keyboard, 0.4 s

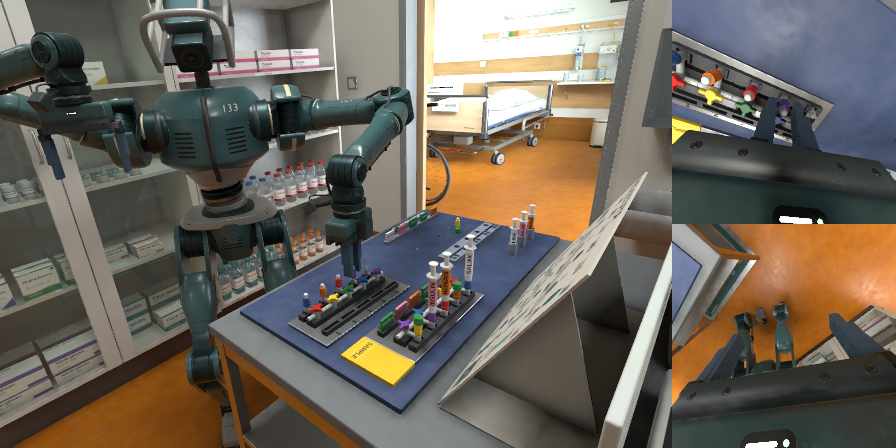R -483 153 754, 0 100 0, -97 0 -23, 110. L 7 396 737, 0 100 0, 53 0 85, 19. Base. Camera 465, -3 37 93, 100 7 0

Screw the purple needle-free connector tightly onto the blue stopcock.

L> q1 x3
